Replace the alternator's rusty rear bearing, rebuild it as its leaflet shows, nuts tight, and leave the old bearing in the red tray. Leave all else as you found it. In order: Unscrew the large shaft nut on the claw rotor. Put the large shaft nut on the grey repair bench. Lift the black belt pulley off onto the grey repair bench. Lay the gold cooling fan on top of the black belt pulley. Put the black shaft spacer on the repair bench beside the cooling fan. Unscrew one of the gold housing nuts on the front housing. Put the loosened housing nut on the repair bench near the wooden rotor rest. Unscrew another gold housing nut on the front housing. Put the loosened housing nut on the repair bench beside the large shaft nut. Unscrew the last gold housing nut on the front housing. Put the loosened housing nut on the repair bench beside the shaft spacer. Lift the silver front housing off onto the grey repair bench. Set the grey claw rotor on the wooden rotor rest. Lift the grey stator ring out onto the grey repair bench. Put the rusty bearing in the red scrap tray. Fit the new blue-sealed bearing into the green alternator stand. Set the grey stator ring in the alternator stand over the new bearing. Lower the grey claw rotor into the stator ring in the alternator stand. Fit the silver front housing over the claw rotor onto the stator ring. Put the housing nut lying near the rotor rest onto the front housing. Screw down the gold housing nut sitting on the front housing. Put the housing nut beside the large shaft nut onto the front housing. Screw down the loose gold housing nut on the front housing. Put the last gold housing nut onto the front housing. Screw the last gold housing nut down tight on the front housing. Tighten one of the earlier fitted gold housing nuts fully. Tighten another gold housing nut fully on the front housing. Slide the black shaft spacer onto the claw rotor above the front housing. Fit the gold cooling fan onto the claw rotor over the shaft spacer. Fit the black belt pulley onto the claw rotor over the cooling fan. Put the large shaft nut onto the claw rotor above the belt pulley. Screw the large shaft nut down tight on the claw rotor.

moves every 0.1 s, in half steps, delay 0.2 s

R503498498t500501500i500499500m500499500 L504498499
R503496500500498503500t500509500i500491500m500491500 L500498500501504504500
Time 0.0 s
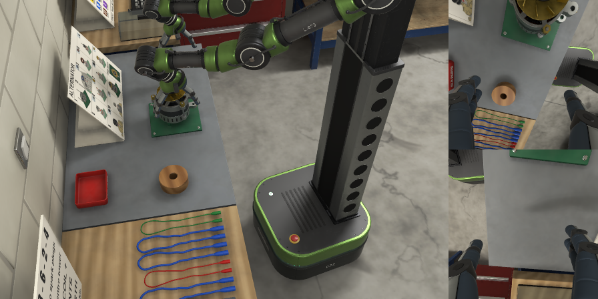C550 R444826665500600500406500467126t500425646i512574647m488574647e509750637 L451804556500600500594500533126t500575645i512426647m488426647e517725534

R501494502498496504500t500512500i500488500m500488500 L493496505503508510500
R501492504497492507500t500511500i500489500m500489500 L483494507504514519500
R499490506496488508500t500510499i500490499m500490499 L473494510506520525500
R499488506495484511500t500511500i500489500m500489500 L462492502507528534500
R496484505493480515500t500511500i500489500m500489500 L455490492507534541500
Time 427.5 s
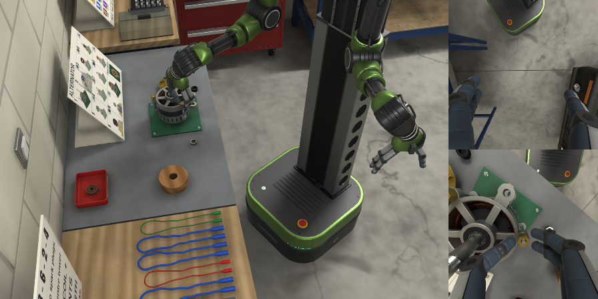C550 R452828586505600498584495447024t500479645i512520647m488520647e532762632 L623798480500600500600500505126t500575645i512426647m488426647e605761563

Rt500505500i500495500m500494500
Rt500505500i500495500m500494500
Rt500505500i500495500m500494500
Rt500505500i500500499m500494500
R500498503500516500500t500501499i500498499m500498499
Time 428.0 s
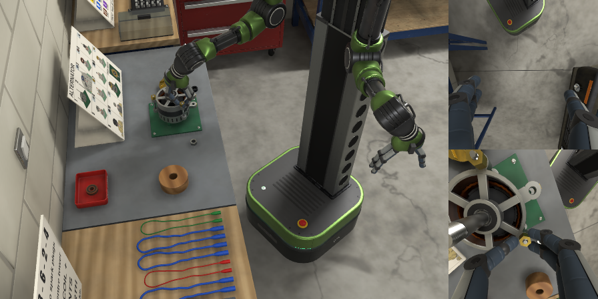C550 R451828586505600499597495477012t500485646i512515647m488513647e534762634 L623798480500600500600500505126t500575645i512426647m488426647e605761563

R501500504500542500500t500509496i500491497m500493497
R502500503500568500500t500515493i500486495m500488494
R502498503501582502500t500515493i500486495m500487494
R502498503501586502500
R502498503500586500500t500515493m500488495
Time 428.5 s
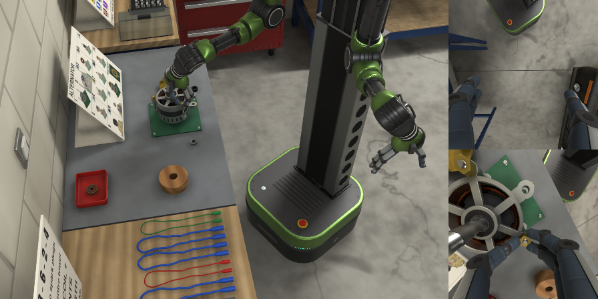C550 R451828586505600497588495453006t500488645i512512646m488510646e531762632 L623798480500600500600500505126t500575645i512426647m488426647e605761563

R502496503500572500500t500508497i500494498m500494498
R502496503502546499500t500499500i500500501m500500501
R501498502t500498500i500502500m500501500
Rt500497500i500503499m500502499
Rt500497500i500504499m500504499
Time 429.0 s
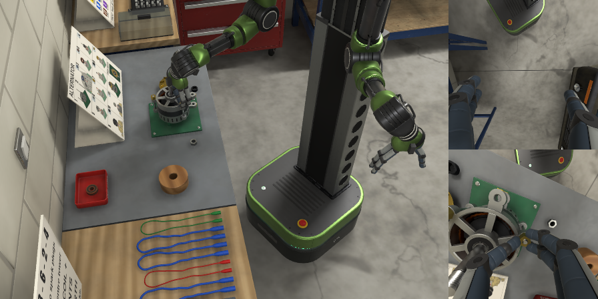C550 R452828587503600496554495416008t500487645i512513647m488511647e526762628 L623798480500600500600500505126t500575645i512426647m488426647e605761563

Rt500494500i500506499m500508499
Ri500506500m500509500
Rt500496500i500503500m500505500
Rt500503501i500497501m500496501
Rm500496500
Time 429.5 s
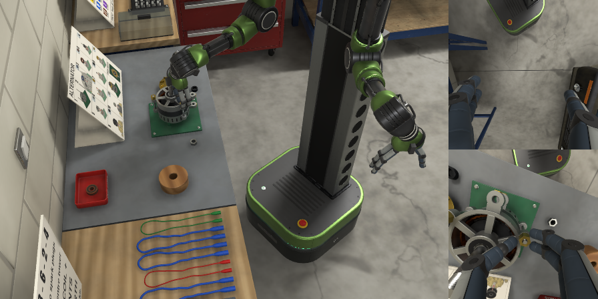C550 R452828586503600496553495415022t500481645i512520646m488519646e526762627 L623798480500600500600500505126t500575645i512426647m488426647e605761563

R501498502498498501500t500504500i500496500m500495500
R501500502498500501500t500505500i500495500m500494500
Rt500506500i500495500
R501498502500502500500i500495500m500495500
R501500502500504500500t500499500i500500499
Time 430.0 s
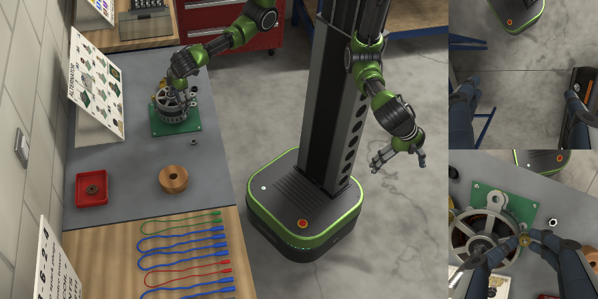C550 R452828587502600496553495415012t500486646i512516647m488514647e527762628 L623798480500600500600500505126t500575645i512426647m488426647e605761563

R501500502500524500500t500509496i500493497m500493497
R504500502500548500500t500517491i500486494m500488494
R504500502500566500500t500523488i500482493m500483492
R504498502500572500500t500516492i500488495m500489495
R504496502500574500500t500517492i500489496m500488495
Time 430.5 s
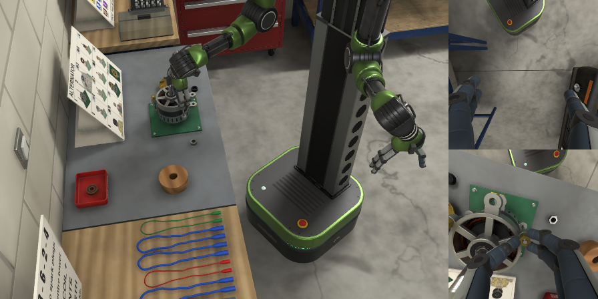C550 R452828587501600496538495408006t500488645i512512646m488510646e524761626 L623798480500600500600500505126t500575645i512426647m488426647e605761563

R503496500500572500500t500513494i500491497m500490496
R503498500499552498500t500505498i500497499m500496499
Rt500499500i500501500m500501500
R503498500500510500500t500498500i500502500m500502500
R501498502t500497500i500503500m500503500
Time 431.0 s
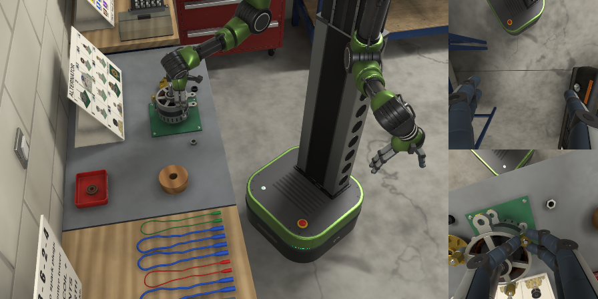C550 R452828587499600495491495401007t500488645i512513646m488511646e520760623 L623798480500600500600500505126t500575645i512426647m488426647e605761563

Rt500497500i500504500m500504500
Rt500493500i500507500m500508500
Ri500507500
Rt500496500i500503500m500504500
R501498502500480500500
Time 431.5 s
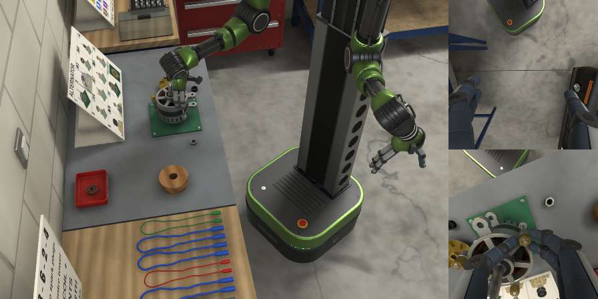C550 R452828587499600495489495401019t500481645i512519646m488517647e519760623 L623798480500600500600500505126t500575645i512426647m488426647e605761563

R500498500500442500500i500499500
R500500500500408500500
R499498498500390500500
R500498500500384500500
R500498500500382500500
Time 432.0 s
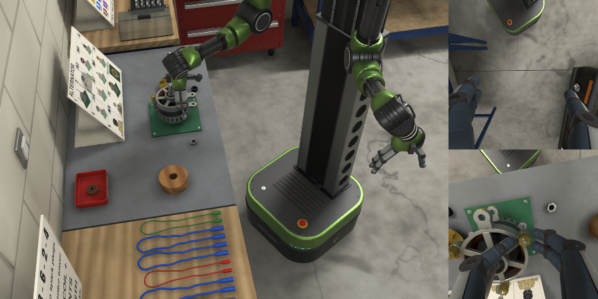C550 R452828586501600495523495403024t500479645i512520646m488520647e524761626 L623798480500600500600500505126t500575645i512426647m488426647e605761563

R500500503501402502500t500504500i500496500m500495500
R498498504500438503500
Rt500504500i500496500m500495500
Rt500504500i500495500m500495500
R501500502500500500500t500504500m500495500
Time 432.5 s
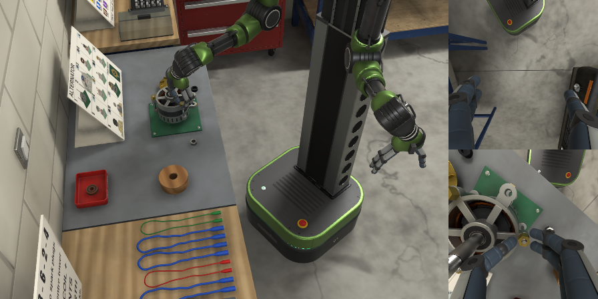C550 R452828586504600497579495440017t500482645i512517646m488516647e531762631 L623798480500600500600500505126t500575645i512426647m488426647e605761563

Rt500504500i500495500m500495500
R501500502500516500500t500504501i500501500m500499500
R502500503500542500500t500503499i500497499m500496499
R502500503500568500500t500511495i500490496m500490496
R502500503500582500500t500518489i500484493m500484492
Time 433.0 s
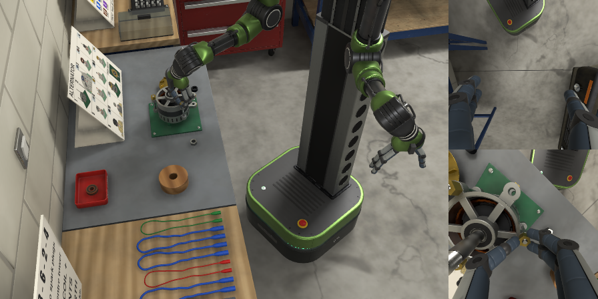C550 R451828586504600497577495437010t500486646i512515647m488513647e530762630 L623798480500600500600500505126t500575645i512426647m488426647e605761563

R504498502500586500500t500520489i500483493m500483492
R504498502500586500500m500483492
R504496502500572500500t500510496i500493497m500492497
R503496500502546499500t500500501i500501500m500500501
Rt500498500i500502500m500502500
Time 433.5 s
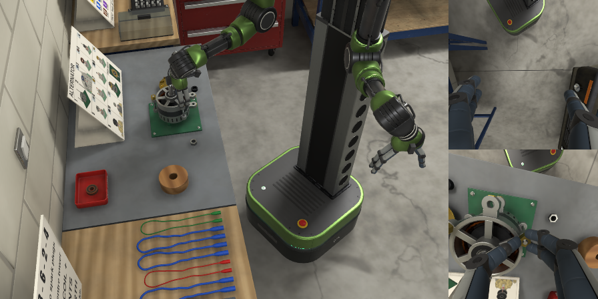C550 R452828587501600495529495405005t500488644i512511645m488510646e523761626 L623798480500600500600500505126t500575645i512426647m488426647e605761563

Rt500497500i500503500m500503500
Rt500497499i500504500m500504499
Rt500494500i500507500m500507500
Ri500507501m500507500
Rt500496501i500504501m500505500
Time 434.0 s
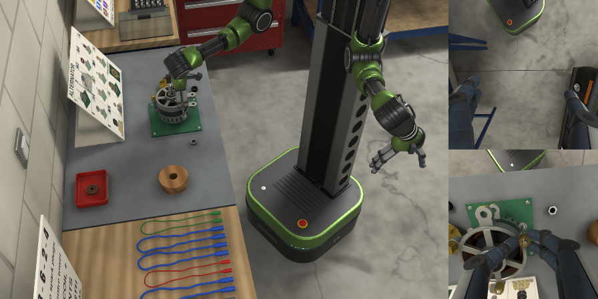C550 R452828586501600495515495401014t500484644i512515646m488514646e522761624 L623798480500600500600500505126t500575645i512426647m488426647e605761563

R501500502500494500500m500502500
R501500502498462501500
R500500500498428501500
R500498500500402500500
R496498498500390503500
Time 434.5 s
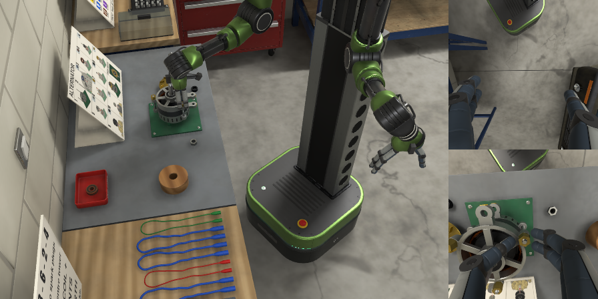C550 R452828587502600495527495404024t500479645i512520647m488520646e524761626 L623798480500600500600500505126t500575645i512426647m488426647e605761563

R491498494500386503500
R485496489497390502500t500504500i500496500m500496500
R480496485497418502500t500505500i500495500m500495500
Rt500505500i500495500
R490504493498482501500t500505500i500495500m500495500
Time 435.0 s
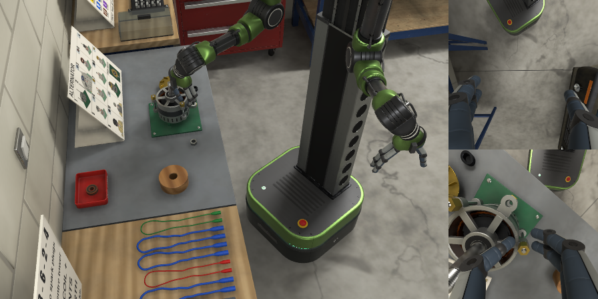C550 R454828589505600499585495448020t500482645i512519647m488518646e532762633 L624798481499600500600501505126t500575645i512426647m488426647e605761563

R499502498498496501500t500505500i500495500m500495500
Rt500505500i500499499m500495500
R503498505498504501500t500499500i500498499m500495500
R503500505500528500500m500495500
R501500504500556500500t500503499m500499500
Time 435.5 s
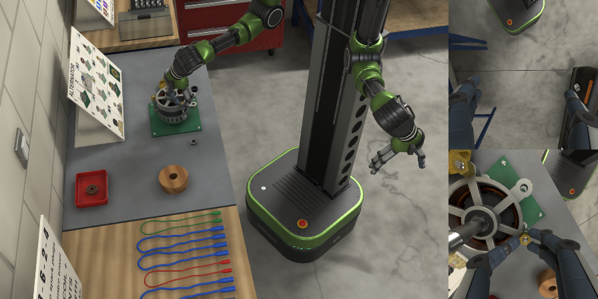C550 R451828586504600498592495460010t500487646i512516647m488511647e533762633 L623798480500600500600500505126t500575645i512426647m488426647e605761563

R502500503500576500500t500512496i500492497m500494497
R502500503500584500500t500519492i500487495m500488494
R503500505500586500500t500517492
R505498504500582500500t500512495i500491497m500491496
R505498504502560499500t500503499i500497499m500497499
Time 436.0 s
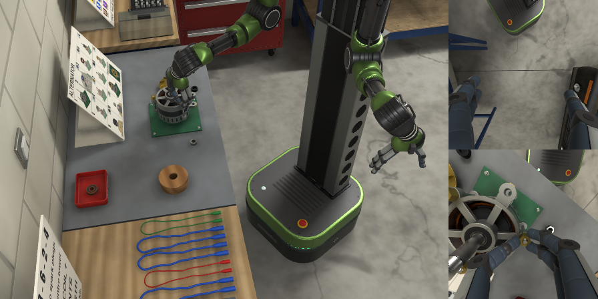C550 R451828586503600496566495425007t500488645i512514646m488510646e528762629 L623798480500600500600500505126t500575645i512426647m488426647e605761563

R504498502t500498500i500501500m500501500
Rt500497500i500502500m500502500
Rt500496500i500503500m500503500
Rt500496500i500505500m500504500
Rt500493500i500506500m500509500
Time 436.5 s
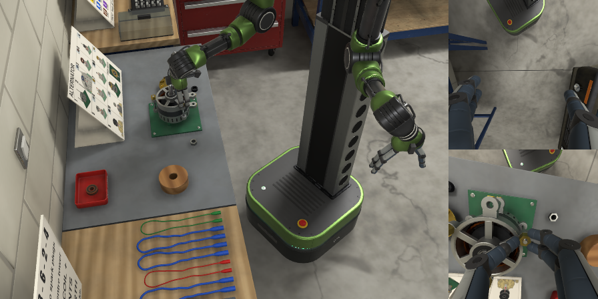C550 R452828587502600496538495407012t500485645i512516647m488513647e524761626 L623798480500600500600500505126t500575645i512426647m488426647e605761563

Rt500495500i500502500
Rm500504500
hold
hold
R500500500
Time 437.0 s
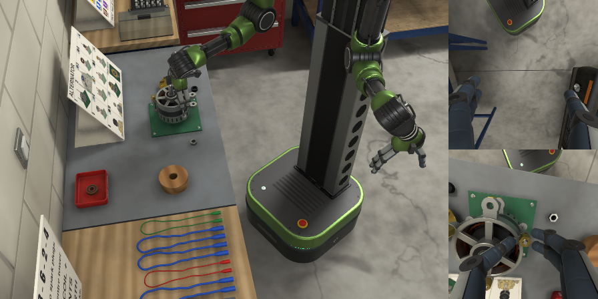C550 R452828587502600496538495408024t500479645i512520646m488521647e524761626 L623798480500600500600500505126t500575645i512426647m488426647e605761563

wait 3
R500500500498480501500t500500501
R500500500498464501500t500503501i500496500m500495500
R500500500498464501500t500505500i500495500
Rt500506500i500495500m500494500
R500500503500492500500t500506500i500495500m500494500
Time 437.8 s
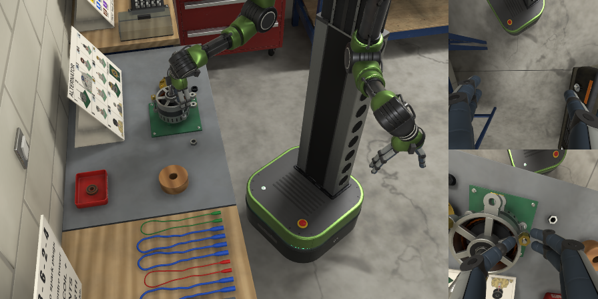C550 R452828586502600496551495414019t500481646i512517647m488517647e526762627 L623798480500600500600500505126t500575645i512426647m488426647e605761563

R501500502500500500500t500505500i500495500m500494500
Rt500505500i500500499m500494500
R501500502500504500500t500501500m500494500
R501500502500524500500t500505498i500495498m500497498
R502500503500548500500t500513494i500488496m500491495
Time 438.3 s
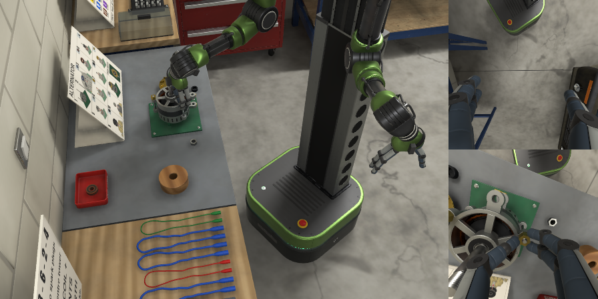C550 R451828586502600496553495415010t500486646i512516647m488511648e526762628 L623798480500600500600500505126t500575645i512426647m488426647e605761563

R504500502500566500500t500520490i500483494m500486493
R504500502500574500500t500516492i500486495m500489495
R504498502500576500500t500515493i500487496
R504498502500572500500t500512495i500490497m500492497
R503498500500552500500t500504499i500497499m500497499
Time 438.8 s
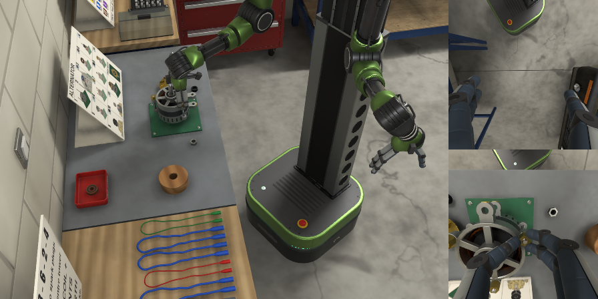C550 R452828587500600495512495401006t500488645i512513646m488509646e522761624 L623798480500600500600500505126t500575645i512426647m488426647e605761563

Rt500499500i500501500m500501500
R503498500499510498500t500498500i500502500m500502500
Rt500497500i500503500m500503500
Rt500497500i500504500m500504500
R501500502500500500500t500494500i500506500m500509500
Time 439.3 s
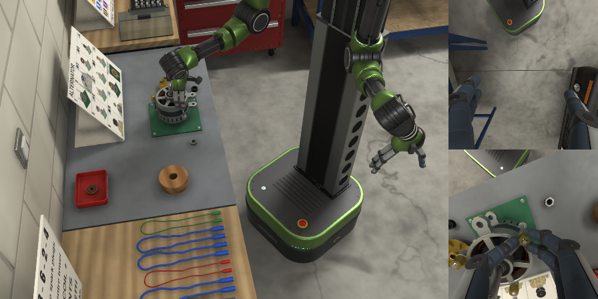C550 R452828586500600495489495401012t500485645i512516647m488511646e519760623 L623798480500600500600500505126t500575645i512426647m488426647e605761563

Ri500504500m500509500
Rt500496500i500502500m500506500
R501500502500492500500t500497500m500502500
R500500500500458500500
R500500500500420500500t500498500
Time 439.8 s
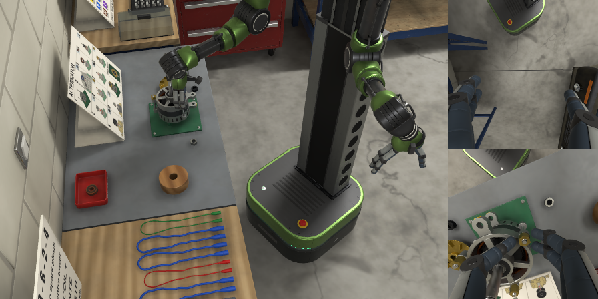C550 R452828586500600495490495401024t500479645i512520647m488520646e519760623 L623798480500600500600500505126t500575645i512426647m488426647e605761563

R500500500500392500500
R498498501498382501500
R497498500500380503500t500501500
R490496497498388504500t500504500i500495500m500495500
R484496492498420504500t500504500
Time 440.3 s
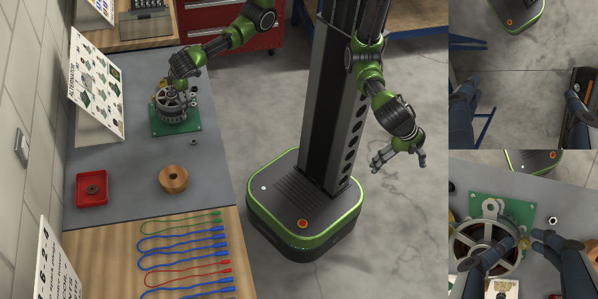C550 R454828587505600497556494418026t500477645i512520647m488520646e527762628 L623798480500600500600500505126t500575645i512426647m488426647e605761563

R479496488496456505500t500505500i500495500m500495500
Rt500506500i500495500m500495500
R479498481495494503500t500505500i500495500m500495500
Rt500504500i500495500m500499500
R483498483496504501500t500505500i500495500m500499499
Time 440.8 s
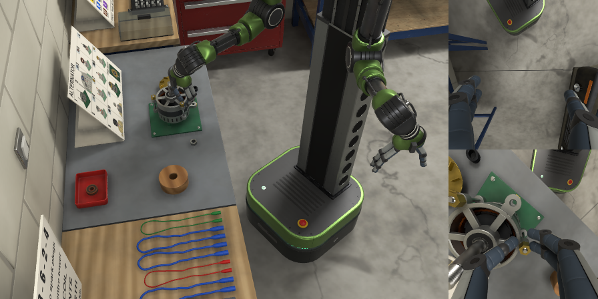C550 R454828589504600499581496441013t500485645i512513647m488516648e532762632 L624798481500600500600500505126t500575645i512426647m488426647e605761563

R498502497499530498500t500500499i500495500
R500500500498558501500t500499500i500494500
R502500499498578501500i500493499
R500500500498586501500t500505499i500495498m500496499
R499500498498588501500t500514494i500490494m500490496
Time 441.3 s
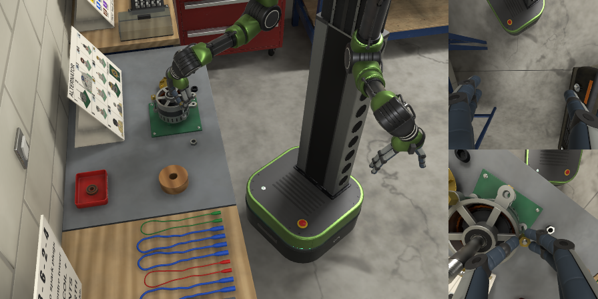C550 R452828587503600497564495423011t500485646i512509648m488515647e528762629 L623798480500600500600500505126t500575645i512426647m488426647e605761563

R497500500500582500500t500516493i500489494m500488496
R496498498500558500500t500509496i500496497m500493497
R494498499500534500500t500498499i500507500m500501499
Rt500492501i500514501m500505500
Rt500491501i500514501m500505500
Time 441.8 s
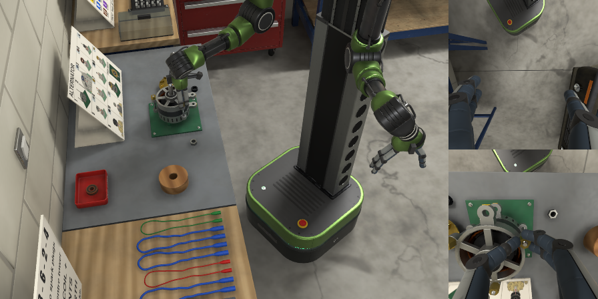C550 R453828587502600495520495402007t500487644i512507645m488515646e523761625 L623798480500600500600500505126t500575645i512426647m488426647e605761563

R498498501t500492501i500512501
Rt500496501i500504501
hold
hold
Ri500499500
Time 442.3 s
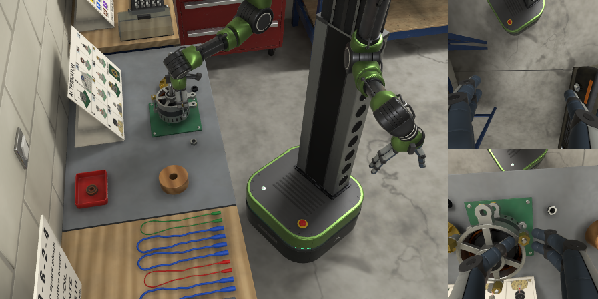C550 R452828586501600495518495402025t500478646i512521647m488520646e522761624 L623798480500600500600500505126t500575645i512426647m488426647e605761563

Rt500501500
hold
R502500503
hold
R502498503
R501498502
hold
Rt500499500
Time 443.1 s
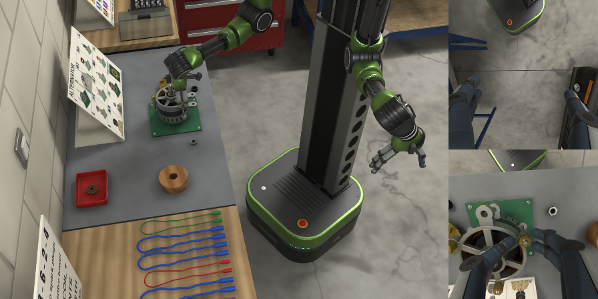C550 R452828587501600495517495402025t500479646i512521647m488520646e522761625 L623798480500600500600500505126t500575645i512426647m488426647e605761563

R501490502t500493500i500506500m500507501
R501478502
R503462508
R504452519500498500500
R507454544500496500500
R512468575501494502500
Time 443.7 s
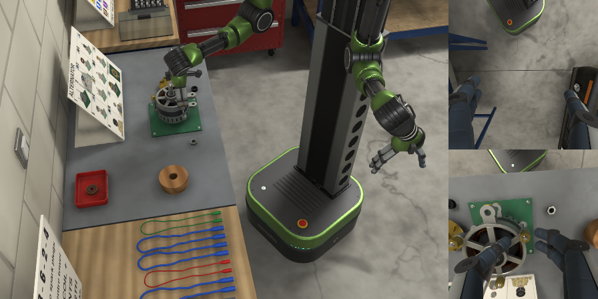C550 R452823588501600495518495402037t500472646i512526647m488527647e523761626 L623798480500600500600500505126t500575645i512426647m488426647e605761563

R517488603501494502500
R521508623501492502500
R521526630500492500500
R521540630502492499500
R522554624503492500500
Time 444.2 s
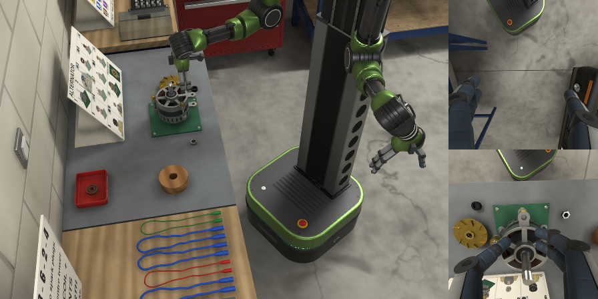C550 R455821608501600495523495403038t500472646i512527647m488527647e535762635 L623798480500600500600500505126t500575645i512426647m488426647e605761563

R520566618503492500500
R519580607
R517592596501494502500
R513598577
R509598555501496502500
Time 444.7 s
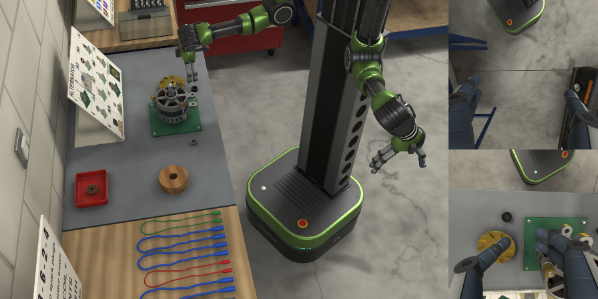C550 R459835633502600496527495404038t500472646i512527647m488527647e545762637 L623798480500600500600500505126t500575645i512426647m488426647e605761563

R505584531
R503566515
R502542506
hold
R501506502
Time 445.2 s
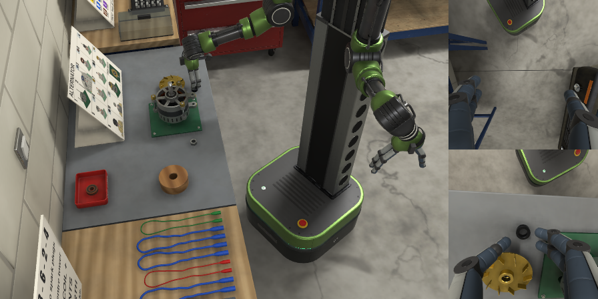C550 R460852640502600496529496404038t500472646i512527647m488527647e543762636 L623798480500600500600500505126t500575645i512426647m488426647e605761563

hold
hold
R503502500
R503508500
R503514500
R501518502
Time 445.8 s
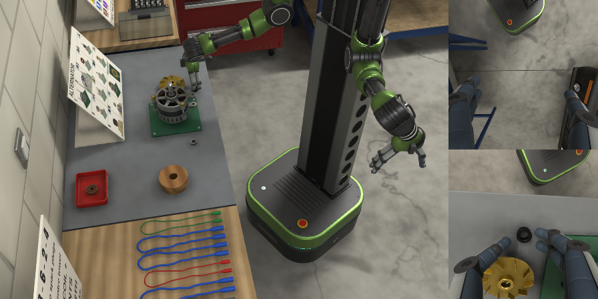C550 R460853640501600496529496404038t500472646i512527647m488527647e543762636 L623798480500600500600500505126t500575645i512426647m488426647e605761563

R501520502
R501518502t500505500i500495500m500495500
R501512502t500506500i500494500m500494500
Rt500506500m500494500
Rt500506500i500494500m500494500
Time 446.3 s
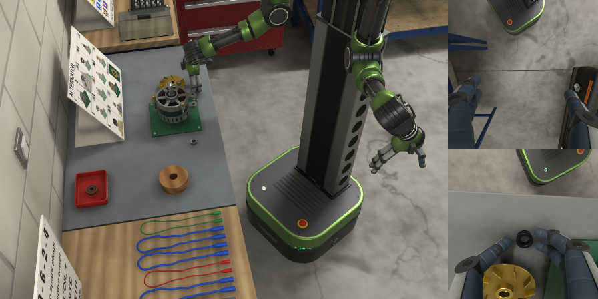C550 R460857640501600496529496404031t500475646i512523647m488524647e541762636 L623798480500600500600500505126t500575645i512426647m488426647e605761563

Rt500506500i500494500m500494500
Rt500506500i500494500m500494500
Rt500501499i500499499m500498499
R502502499500500500500t500505498i500496498m500496498
Rt500509496i500493497m500493497
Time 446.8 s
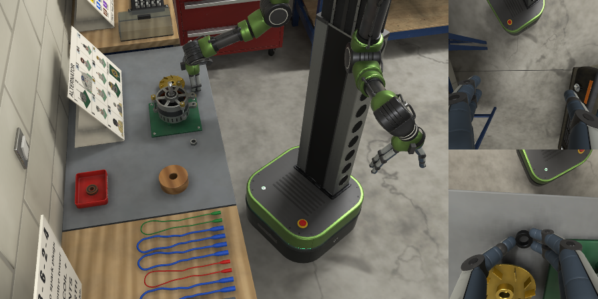C550 R460857640501600496529496404021t500480646i512518647m488518648e541762636 L623798480500600500600500505126t500575645i512426647m488426647e605761563

Rt500512496i500491497m500491497
R501500502
R501500502
Rm500491497
R501494502
R501482502
